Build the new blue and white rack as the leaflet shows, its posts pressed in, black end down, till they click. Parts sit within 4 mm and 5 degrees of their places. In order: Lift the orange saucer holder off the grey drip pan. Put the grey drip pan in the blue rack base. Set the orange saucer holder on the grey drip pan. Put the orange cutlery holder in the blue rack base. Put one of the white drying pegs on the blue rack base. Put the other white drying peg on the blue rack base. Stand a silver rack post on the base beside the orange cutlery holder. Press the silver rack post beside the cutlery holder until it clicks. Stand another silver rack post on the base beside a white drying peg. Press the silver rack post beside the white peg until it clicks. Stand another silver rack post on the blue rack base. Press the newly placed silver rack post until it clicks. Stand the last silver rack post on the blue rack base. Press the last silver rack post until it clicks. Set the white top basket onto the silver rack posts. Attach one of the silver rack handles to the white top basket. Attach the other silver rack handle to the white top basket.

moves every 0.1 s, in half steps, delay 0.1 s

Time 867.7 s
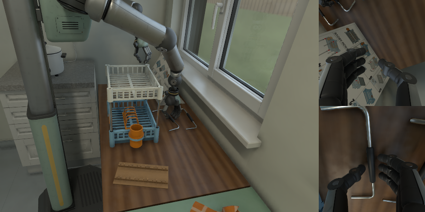C528 R531665521500600499589500545026t500477645i523521646m500521646r477521647e509542470 L482604595519598490409522536026t500523645i523479646m500479647r477479647e405514633

hold
Rt500503500i500499500m500499500r500498500
Rt500506500i500495500m500495500r500494500
hold
R499502498t500506500i500495500m500495500r500494500
Rt500506500i500495500m500495500r500494500
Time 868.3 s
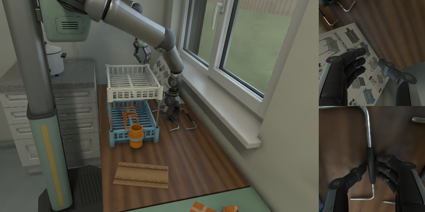C528 R531665521500600499589500545020t500480645i523518647m500518647r477517647e509543470 L482605595519598490409522536026t500523645i523479646m500479647r477479647e405514633

Rt500506500i500495500m500495500r500494500
Rt500506499i500495500m500495500r500494499
Rt500501499i500499500m500495500r500499499
Rt500505498i500498499m500499499r500497499
Rt500510496i500496498m500497498r500495498
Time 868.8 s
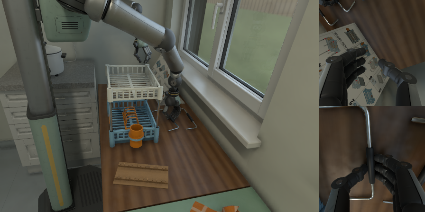C528 R531665521500600499589500545012t500483646i523514647m500513647r477512647e508543470 L482605595519598490409522536026t500523645i523479646m500479647r477479647e405514633

Rt500515495i500494498m500496498r500493498
Rt500516494i500494498m500494498r500492498
Ri500493498r500492497
hold
hold
